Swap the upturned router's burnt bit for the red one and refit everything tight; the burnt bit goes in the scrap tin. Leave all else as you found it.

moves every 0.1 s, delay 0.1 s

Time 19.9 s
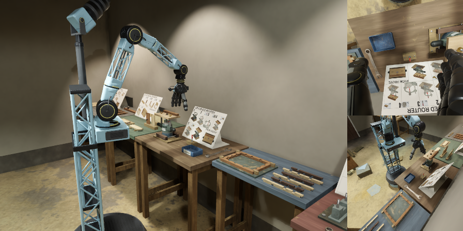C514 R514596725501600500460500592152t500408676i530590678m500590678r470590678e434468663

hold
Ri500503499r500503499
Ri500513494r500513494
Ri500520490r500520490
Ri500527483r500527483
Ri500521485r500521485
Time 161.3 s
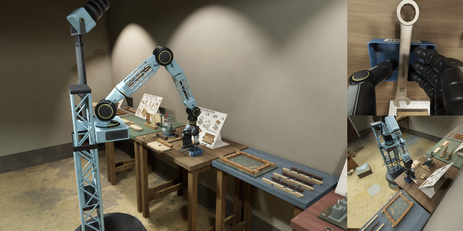C514 R533668697497600505439494579028t500474676i530524678m500525678r470524678e484501661

Rt500499500i500495500m500495500r500495500
Rt500498500i500495500m500495500r500495500
Ri500499500m500495500r500495500
Ri500501500m500495500r500495500
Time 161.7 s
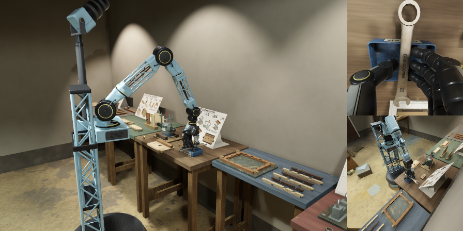C514 R533668697497600505439494579021t500474676i530519678m500519678r470518678e484501661

Rm500499500r500499500
Rt500509497i500494498m500497498r500497498
Rt500518494i500489497m500493497r500493497
Rt500524491i500487496m500489496r500489496
Rt500522491m500489496r500489496
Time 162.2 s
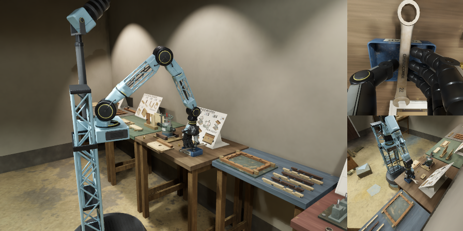C514 R533668697497600505439494579018t500475676i530518678m500517678r470516678e484501661

Ri500488496m500488496r500488496
hold
hold
R500496500
R500492500
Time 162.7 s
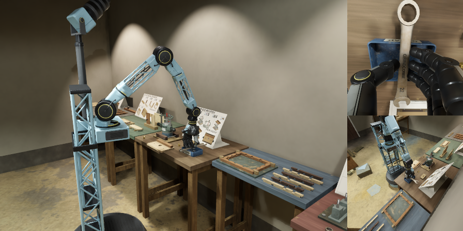C514 R533668697496600505439494579016t500477675i530517678m500517678r470516678e484501661

R500485500
R498480501
R486475506500499500500
R472473513500498500500
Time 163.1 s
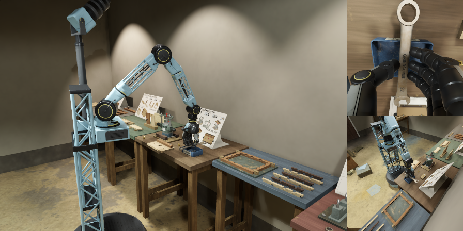C514 R533663697497600505439494579016t500477675i530517678m500517678r470516678e481498660

R457476521500496500500
R448481524501496501500
R444484526501496501500
R443484526501496501500
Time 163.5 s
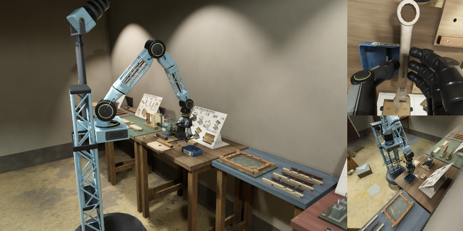C514 R518654704496600505436494577016t500477675i530517678m500517678r470516678e470488662

R443484526500495501500
R443484526500495501500
R444484526501495501500
R443484526501496501500
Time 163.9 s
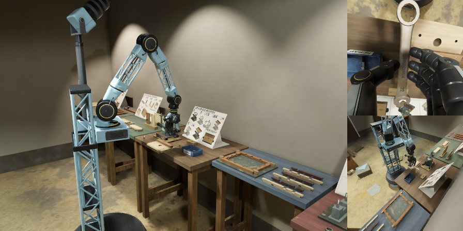C514 R495648714495600505432493573016t500477675i530517678m500517678r470516678e457480667

R443485526501496501500
R443485526501495501500
R444485526501495502500e467487510
R446484527500496502500e468489509
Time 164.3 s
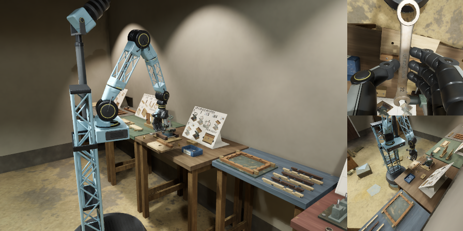C514 R472642725495600506427492568016t500477675i530517678m500517678r470516678e444474671

R451485533500496501500
R463487539501496501500
R491491546501497501500
R518496548m500488495r500487494
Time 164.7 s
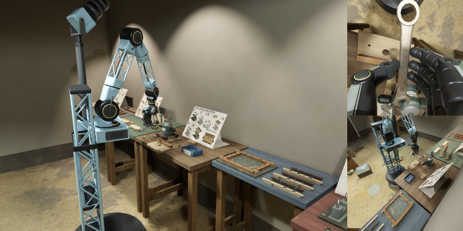C514 R452637737493600506424491564016t500477675i530517678m500517678r470516678e432470676

R526499537
R518500521
R506499507
R502499502
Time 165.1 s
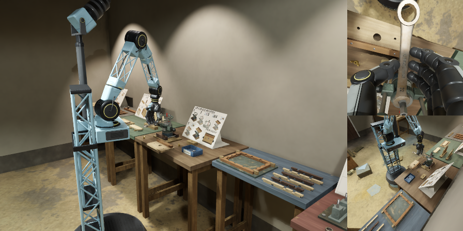C514 R459636752492600505423490563016t500477675i530517678m500517678r470516678e438475683

hold
hold
hold
R501498503501501500500
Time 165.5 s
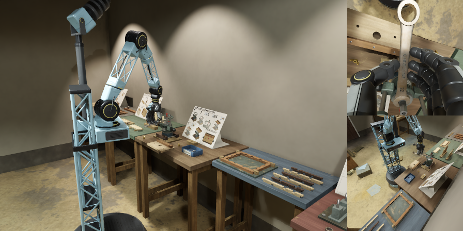C514 R459636752492600506423490563016t500477675i530517678m500517678r470516678e439475683

R502497507501503500500
R504497508
R504498506
R501499505
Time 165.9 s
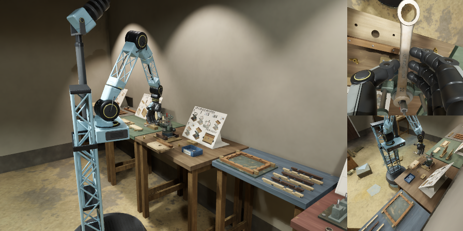C514 R460635755492599507425490565016t500477675i530517678m500517678r470516678e439475683

R498499505
R493499508500503499500
R490499511500506499500t500520492i500487495r500488495
R488499513500509500500
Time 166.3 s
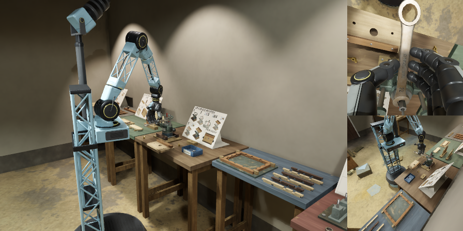C514 R459635757493599507426490566016t500477675i530518678m500517678r470515677e439476685

R489499513500510500500
R490499512500510500500i500485494r500491497
R492499511500509500500
R496499510500508500500
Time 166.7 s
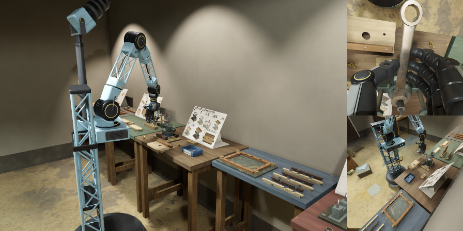C514 R455635762494600508436490576016t500477675i530518678m500516677r470514677e435476689

R499500508500506500500
R501500506
R502499504500501500500
R503499502
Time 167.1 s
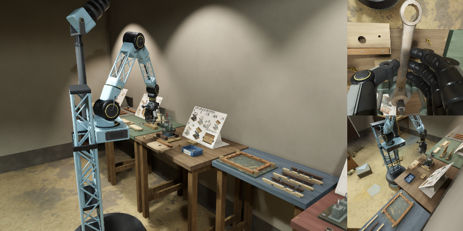C514 R453635765494600508443490582016t500477675i530518678m500516677r470514677e434476691

hold
hold
R502500499501500499500
R502500495
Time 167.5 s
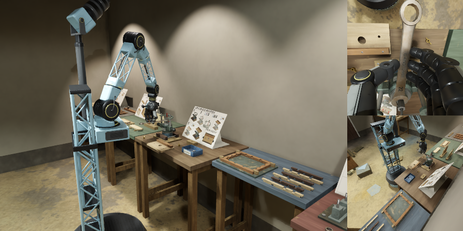C514 R453635765494600508444490582014t500477675i530517678m500514677r470513677e434476691

R504501483500493500500t500511496i500496500m500494499r500494499
R509500474499485501500t500490505i500509505m500506503r500507503
R510500477500485501500t500493506i500506505m500502503r500504504
R505500489500492500500t500496504i500502503m500500502r500502503
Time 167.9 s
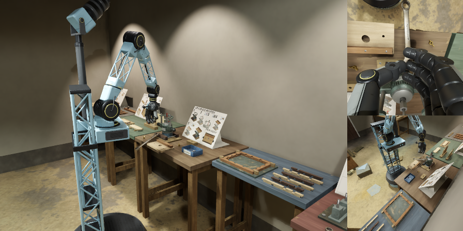C514 R455635760494600508437490577000t500490671i530506675m500511676r470505675e435475687

R500500498m500497501
Rt500504500i500497500m500496500r500497500
Ri500498500m500495500
Rt500504500
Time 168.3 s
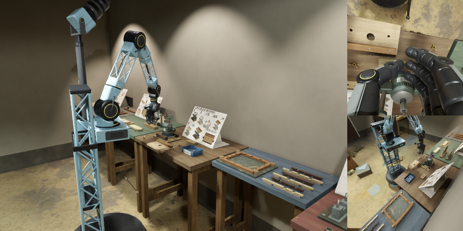C514 R456635757493600507431490572000t500486675i530508678m500510678r470507678e436475685

Rt500501500m500499500
Rt500504498i500498499m500497498r500498499
Rt500502499i500499500m500498499r500499500
Rt500502499i500499500r500499500
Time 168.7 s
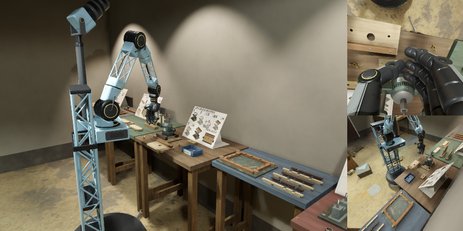C514 R456635757493600507431490572000t500488676i530507678m500509678r470506678e436475685

hold
hold
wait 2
B498500500
Rm500497499 B496500500
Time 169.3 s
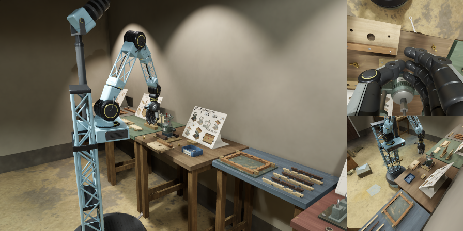C514 R456635757493600507431490572000t500489675i530506678m500509678r470505678e436475685

B494500500
B493500500
B491500500
B490500500
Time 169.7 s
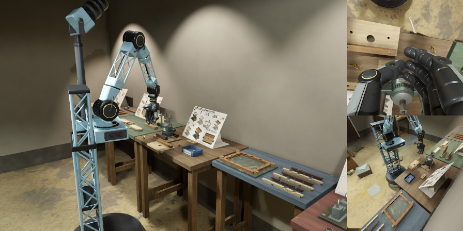C514 R455635756493600507431490572000t500489675i530506678m500509678r470505678e434475684

B489500500
B489500500
B490500500
B491500500
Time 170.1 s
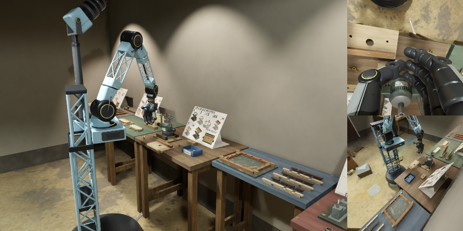C514 R451635754493600507431490572000t500489675i530506678m500509678r470505678e431475683

B492500500
B494500500
hold
B499500500
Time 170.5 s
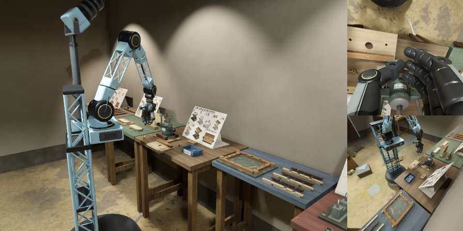C514 R448635753493600507431490572000t500489675i530506678m500509678r470505678e428475681

hold
hold
hold
hold
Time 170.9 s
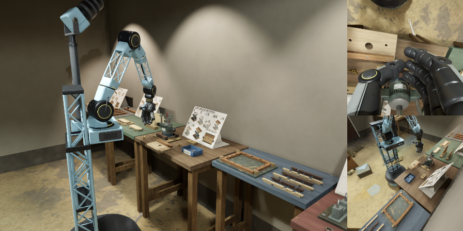C514 R447635753493600507431490572000t500489675i530506678m500509678r470505678e427475681

hold
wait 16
R499500500
R498500501
R497500502
